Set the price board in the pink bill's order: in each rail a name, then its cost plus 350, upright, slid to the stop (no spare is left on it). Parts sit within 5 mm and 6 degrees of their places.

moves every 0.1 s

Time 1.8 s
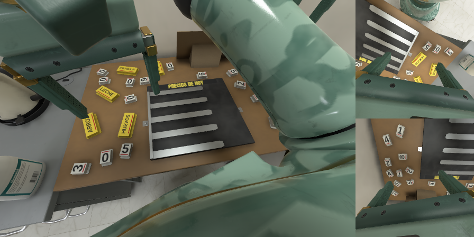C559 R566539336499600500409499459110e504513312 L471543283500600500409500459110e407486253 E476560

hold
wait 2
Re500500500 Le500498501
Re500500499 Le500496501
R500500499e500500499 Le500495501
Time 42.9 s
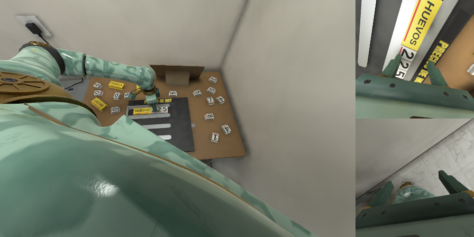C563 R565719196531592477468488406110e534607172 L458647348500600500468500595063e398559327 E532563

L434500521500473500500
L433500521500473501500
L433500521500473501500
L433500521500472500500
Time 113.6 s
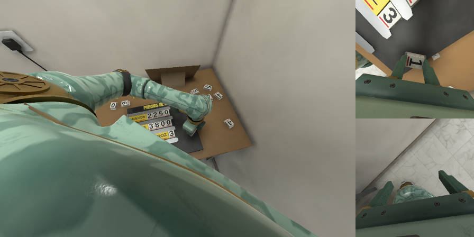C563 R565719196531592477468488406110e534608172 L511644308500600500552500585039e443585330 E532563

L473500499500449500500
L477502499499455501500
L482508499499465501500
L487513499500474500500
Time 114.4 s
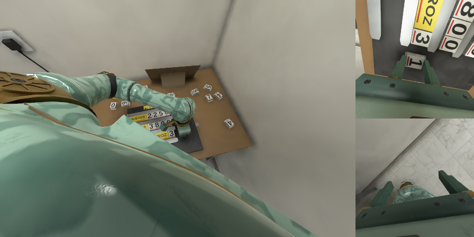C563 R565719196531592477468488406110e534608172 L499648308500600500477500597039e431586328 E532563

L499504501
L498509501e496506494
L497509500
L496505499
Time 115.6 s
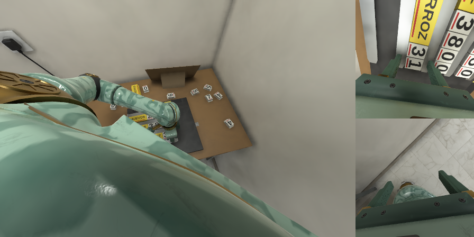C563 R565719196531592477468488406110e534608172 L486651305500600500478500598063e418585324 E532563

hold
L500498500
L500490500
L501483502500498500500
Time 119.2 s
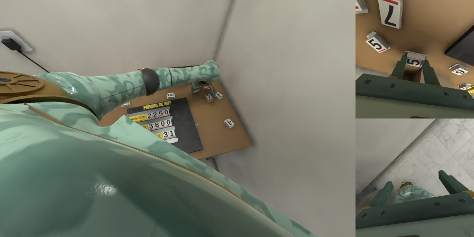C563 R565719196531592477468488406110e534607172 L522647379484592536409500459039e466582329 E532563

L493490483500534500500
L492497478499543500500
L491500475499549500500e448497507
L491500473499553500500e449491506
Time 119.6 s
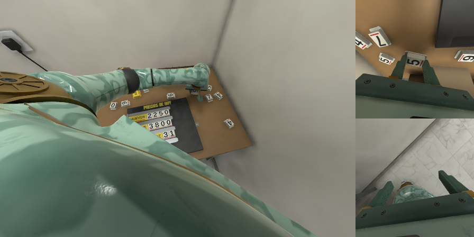C563 R565719196531592477468488406110e534607172 L519643370507592539402500519039e446583332 E532563

L490500472499554500500e453489504
L491500473500554499500e459488503
L491501473500555499500
L490500473499555500500
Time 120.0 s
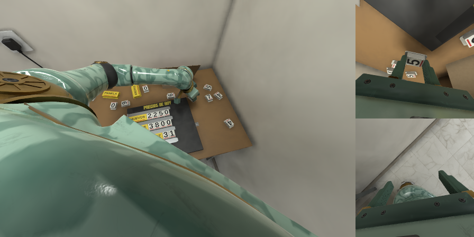C563 R565719196531592477468488406110e534608172 L516644359532592522444499583039e429578333 E532563

L490499473499554500500
L491499473500554500500
L491500473500554500500
L491500472499554500500
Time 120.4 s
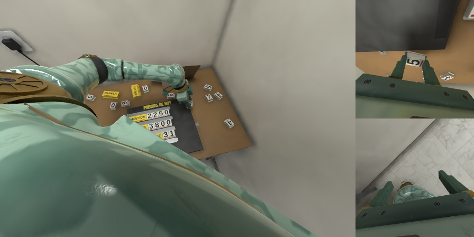C563 R565719196531592477468488406110e534607172 L512644349538592497509499600039e424574334 E532563

L491499473499554500500
L491499473500554500500
L491499472500554500500
L491500472499555500500
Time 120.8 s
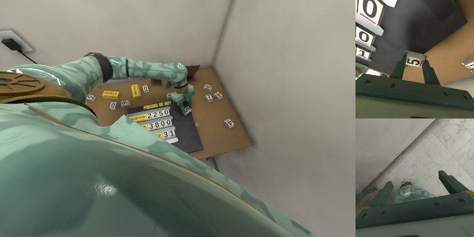C563 R565719196531592477468488406110e534607172 L508644336522592469582499557039e429574336 E532563

L491500473499555500500
L492499473500554500500
L491499472500554500500
L491499472500554501500
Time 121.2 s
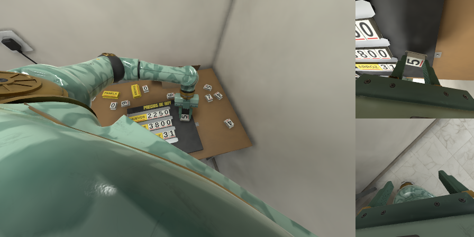C563 R565719196531592477468488406110e534607172 L504644324493592462598499481039e439575337 E532563

L491499473500554501500
L491499474500554500500
L492499475500550500500
L493501478500544500500
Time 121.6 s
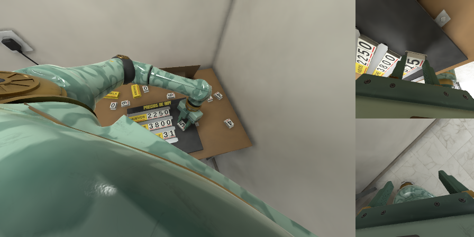C563 R565719196531592477468488406110e534608172 L500644314469592478558500418039e449576336 E532563

L494507483500534500500
L496513487500524500500
L498510493500513500500
hold
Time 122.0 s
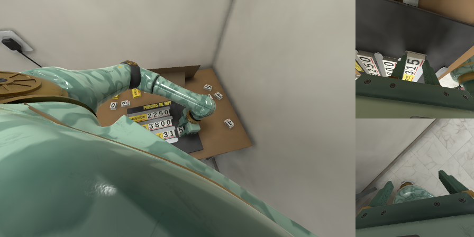C563 R565719196531592477468488406110e534608172 L499647308462592491523500403039e453580333 E532563

hold
L501504500500499500500
L503508500
L502508500
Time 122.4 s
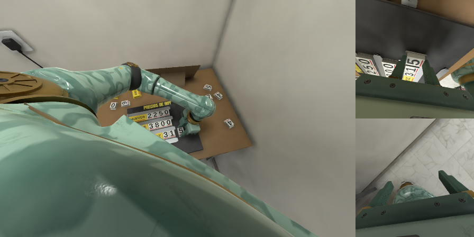C563 R565719196531592477468488406110e534607172 L499649308462592491523500403039e454581333 E532563

L498505499
L491502498
L484500497
L479500495
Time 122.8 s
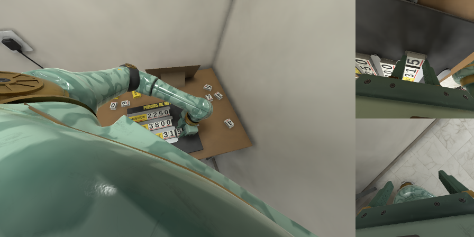C563 R565719196531592477468488406110e534607172 L496651307463592491523500403039e451582333 E532563

L476500494
L477500495
L481499496500499501524
L489499498
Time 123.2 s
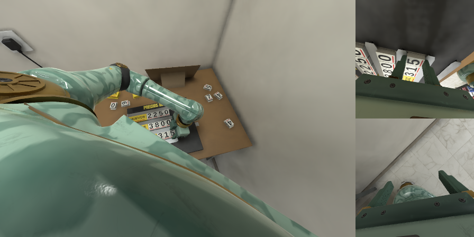C563 R565719196531592477468488406110e534608172 L487651305462592491524500403047e443581333 E532563

hold
hold
L500498500
L500490500
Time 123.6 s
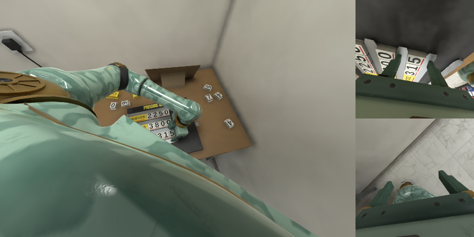C563 R565719196531592477468488406110e534608172 L486650305462592491524500403063e442581333 E532563

L498483501500498500500
L488490508500488499500
L475501517501476498500
L462504525502464496500
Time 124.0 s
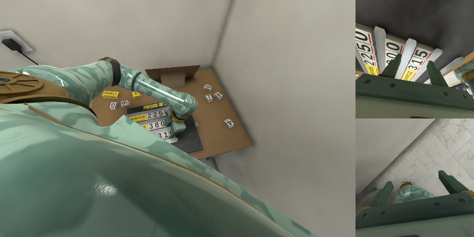C563 R565719196531592477468488406110e534608172 L481647308466593485540500409063e433577335 E532563

L454502530503456495500
L449501532504450496500
L446500532505448496500
L445500531506447497500
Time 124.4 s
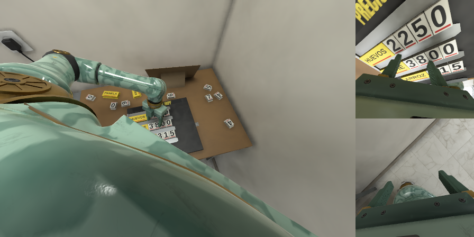C563 R565719196531592477468488406110e534607172 L460647321487596474590500456063e403565328 E532563

L444500531507447499500
L444500530507447500500
L444500528507447501500
L443500527507447503500
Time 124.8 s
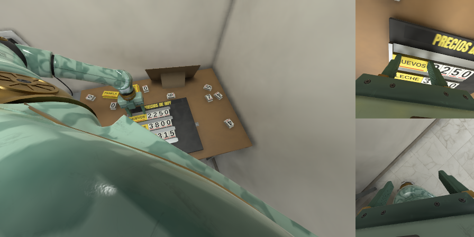C563 R565719196531592477468488406110e534607172 L440647332505598480597500523063e385548317 E532563

L443500526506447504500
L443500526505447505500
L442500526503447505500
L441500525502447505500
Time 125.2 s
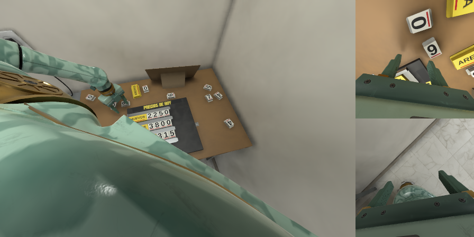C563 R565719196531592477468488406110e534607172 L412647345509599495543500590063e379538311 E532563

L441500524501447506500
L441500523500447506500
L441500524500447505500
L440500524499447504500
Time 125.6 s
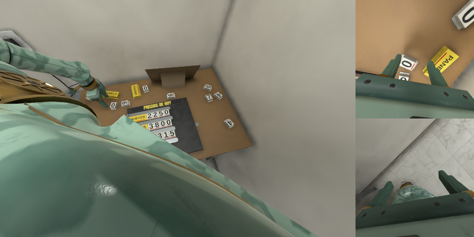C563 R565719196531592477468488406110e534607172 L387647355503600501466500594063e379537310 E532563

L441500523499448503500
L445500522499452503500
L451501520499457502500
L461505515500466501500
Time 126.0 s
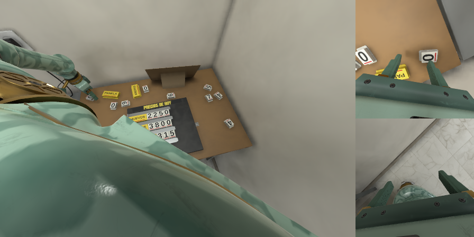C563 R565719196531592477468488406110e534607172 L364647365500600500413501549063e381545314 E532563

L472509510500476501500
L486507505500488501500
hold
hold
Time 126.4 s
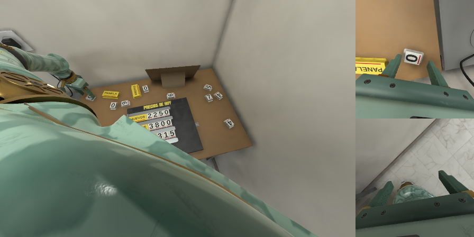C563 R565719196531592477468488406110e534607172 L356649367500600500404500527063e385553316 E532563

L501500500
L500500500500500500500
hold
hold
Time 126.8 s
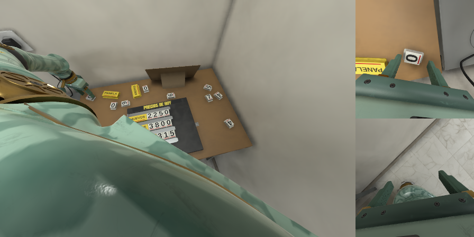C563 R565719196531592477468488406110e534607172 L356649368500600500404500528063e385553316 E532563

L502506498
L504511497
L504509498
L501505499500500500460
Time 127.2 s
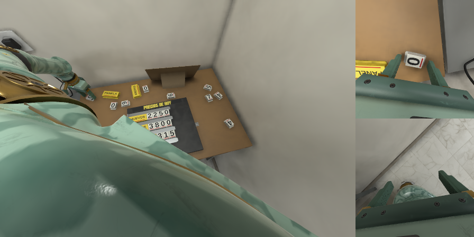C563 R565719196531592477468488406110e534608172 L358653367500600500404500528063e385555316 E532563

L500502499500500500460
L500500499500500500460
L500499500500500500490
L500497500500500500490
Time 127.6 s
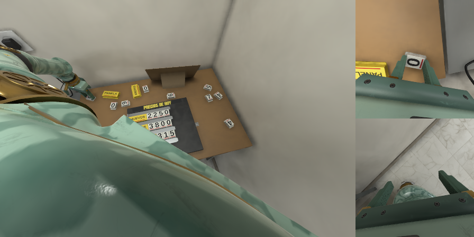C563 R565719196531592477468488406110e534607172 L357653367500600500404500528039e386555316 E532563

L500487500500500500490
L502476499500502500500
L514475494500512500500
L529481488500524500500
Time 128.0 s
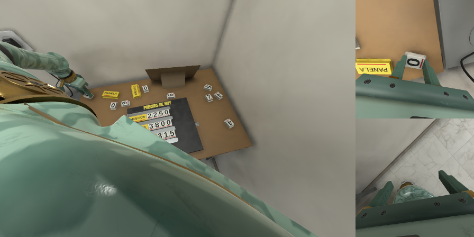C563 R565719196532592477468488406110e534608172 L360646366500600500406499534039e382546314 E532563

L543489483500536499500
L553496478499544499500
L560499475499550499500e493485490
L563500474499553499500e496489492
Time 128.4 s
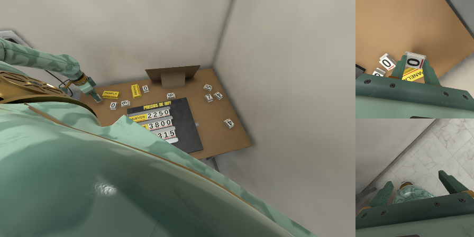C563 R565719196531592477468488406110e534608172 L377643358499600500435499576039e378535309 E532563

L564499474500554499500e499495498
L564500472499554499500e500500500
L565499474499553499500
L564500474500553499500
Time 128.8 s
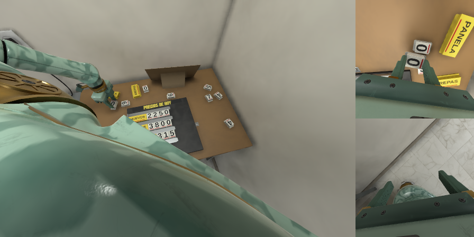C563 R565719196531592477468488406110e534607172 L407643346499600500518500598039e378534309 E532563

L564500474500554499500
L563500473500553499500
L563499473500553499500
L563499474500553499500
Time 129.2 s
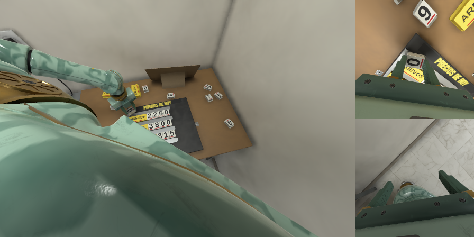C563 R565719196531592477468488406110e534607172 L430643336500600500577500564039e382543314 E532563

L563499474500553500500
L563500474500553500500
L564499473500553499500
L563499473500553499500e546541522
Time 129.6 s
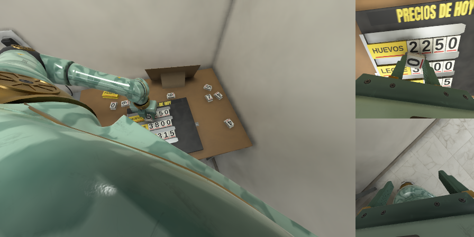C563 R565719196531592477468488406110e534607172 L460643324500600500598500481039e394562322 E532563

L563499473500553499500
L562499474500552499500
L558499475500548500500
L551500478501543500500
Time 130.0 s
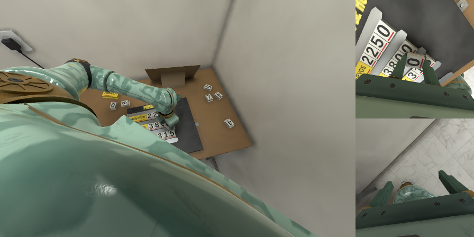C563 R565719196531592477468488406110e534607172 L483643314500600500565500424039e418576330 E532563

L540507482500534499500
L528513487500524499500
L515510493500513499500
hold
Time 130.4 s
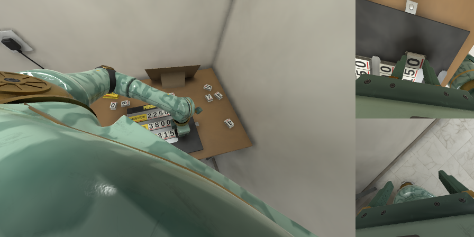C563 R565719196531592477468488406110e534607172 L499647308500600500524500403039e432582331 E532563

L500500500
hold
hold
hold
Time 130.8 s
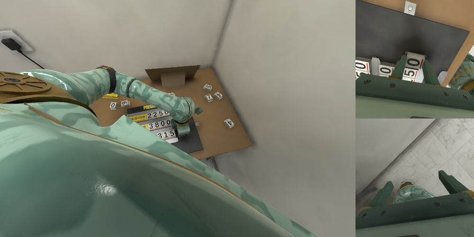C563 R565719196531592477468488406110e534607172 L499647308500600500523500403039e432582331 E532563

L500507501
L501513501
L500512500
L497506499
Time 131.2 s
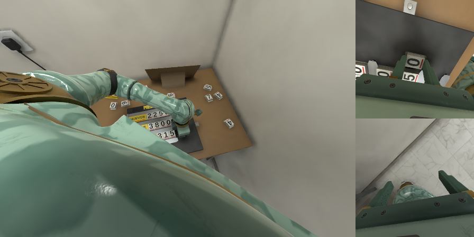C563 R565719196531592477468488406110e534607172 L499651308500600500523500403039e432584330 E532563

L491502498500500500500
L484501497
L478501495
L475501494
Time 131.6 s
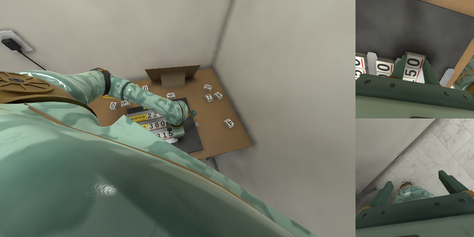C563 R565719196531592477468488406110e534607172 L494651307501600500523500403039e427583329 E532563

L478501495
L484501496
L490500497
L494500498
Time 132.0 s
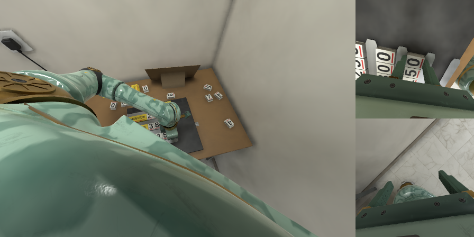C563 R565719196531592477468488406110e534607172 L486651305500600500523500403039e420582328 E532563

L497500499
L498500500500500501524
hold
hold
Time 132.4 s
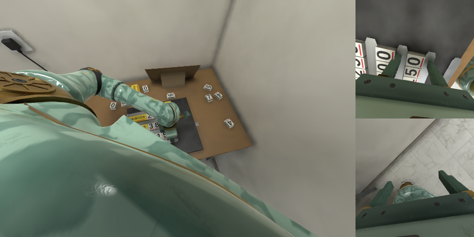C563 R565719196531592477468488406110e534607172 L486651305500600500523500403063e420581328 E532563

L500500500
L501498500
L501490500
L499483502500498500500
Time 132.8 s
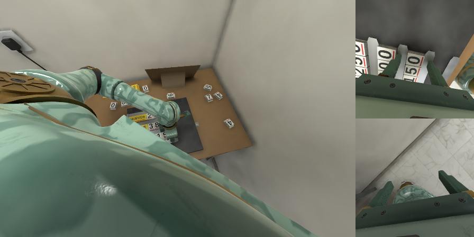C563 R565719196531592477468488406110e534607172 L486649305500600500524500403063e420581328 E532563

L487487510500489500500
L473495519500478500500
L459500529499466500500
L449501535499459500500
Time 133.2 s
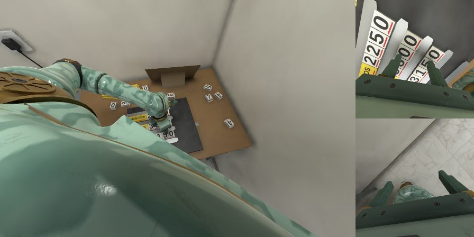C563 R565719196531592477468488406110e534607172 L473646314500600499558500418063e408573327 E532563

L443501540500454500500
L440501542500451501500
L439500543500450501500
L439500543500451501500
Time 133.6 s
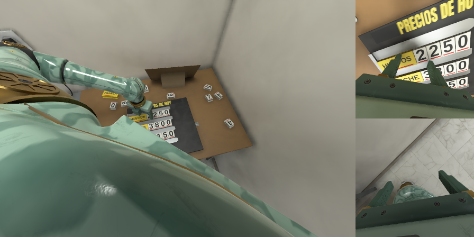C563 R565719196531592477468488406110e534607172 L448646332500600499597500476063e390556320 E532563

L439500542500451501500
L440500543500450500500
L439500542500450500500
L439500542500451501500
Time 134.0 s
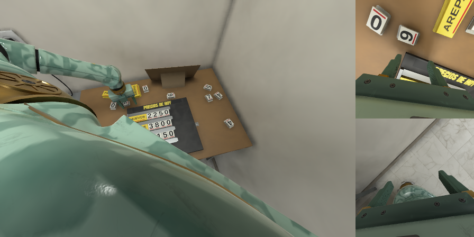C563 R565719196531592477468488406110e534607172 L422646349501600499588500548063e382545315 E532563

L439500542500451501500
L440500542500451501500
L444500539501455502500
L450501534500460502500
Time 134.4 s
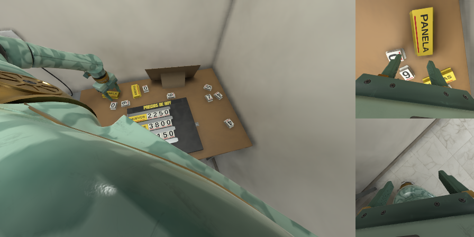C563 R565719196531592477468488406110e534607172 L398646367500600500537500593063e382544315 E532563

L462505526500469501500
L473509519500478501500
L486507509501488501500
L496503502
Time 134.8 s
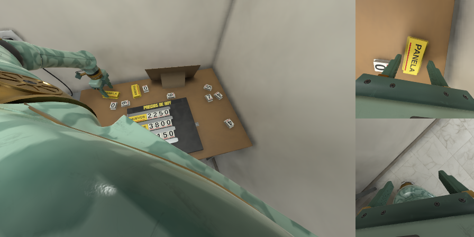C563 R565719196531592477468488406110e534607172 L388649373500600500509500600063e385549317 E532563

hold
hold
L501500500
hold
L501500501
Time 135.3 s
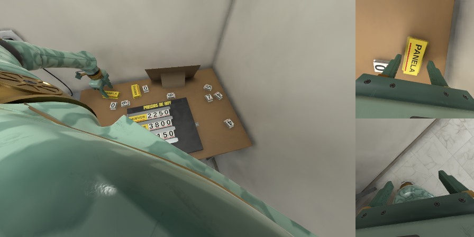C563 R565719196531592477468488406110e534607172 L388649373500600500510500600063e385549317 E532563

hold
hold
hold
L501506499
L501512498
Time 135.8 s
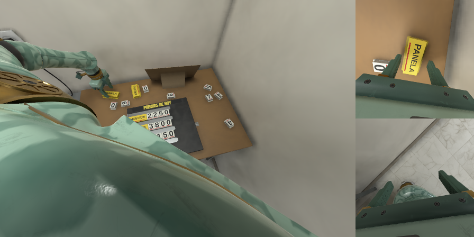C563 R565719196531592477468488406110e534607172 L388649374500600500510500600063e385550317 E532563

L501512498
L500506499499500500460
L500502499500500500460
L501500499500500500460
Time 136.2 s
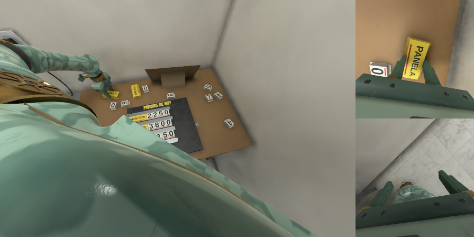C563 R565719196531592477468488406110e534607172 L388653373500600500510500600039e386553318 E532563

L500500499500500500490
L500498500500500500490
L500487500500500500490
L502476499
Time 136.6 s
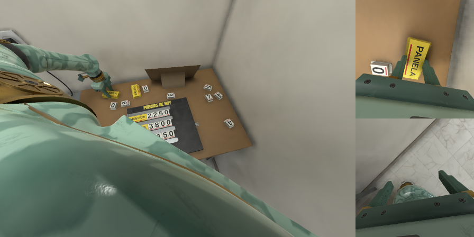C563 R565719196531592477468488406110e534607172 L389651373500600500510500600039e385551317 E532563

L513474491500499500500
L528479483500498500500
L542488474500497500500
L551495468499496499500
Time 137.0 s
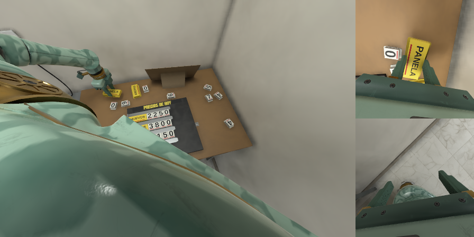C563 R565719196531592477468488406110e534607172 L399643366499600501507499600039e381542314 E532563

L557499463499496499500
L560500461499495499500
L561500460500495499500
L561499460500495499500
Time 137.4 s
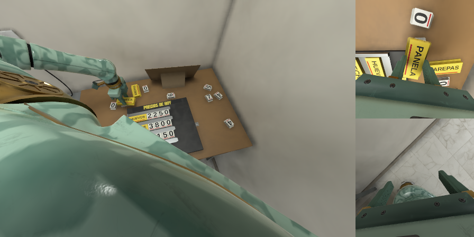C563 R565719196531592477468488406110e534607172 L423643351500600500500500600039e382543314 E532563

L561499461499495500500
L561499461499495500500e516525515
L561499461500496500500e523530518
L561499461500496499500e528535518
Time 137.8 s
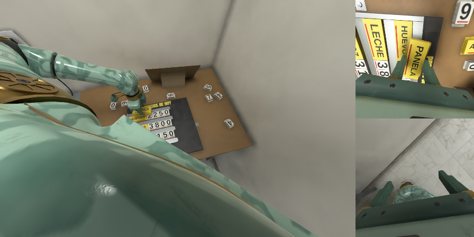C563 R565719196531592477468488406110e534608172 L449643334500600500494499600039e388553320 E532563

L560500460499495499500e534541517
L560499460499495500500
L560499460500495500500
L561499461500495500500
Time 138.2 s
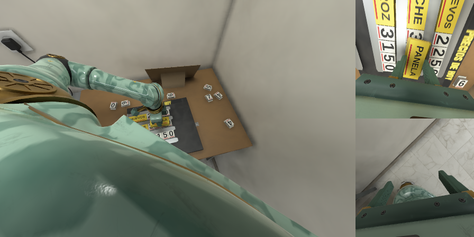C563 R565719196531592477468488406110e534607172 L471643320500600500488500599039e405571327 E532563

L560499460500495500500
L559499461500495500500
L555499464500496499500
L549500467499496499500
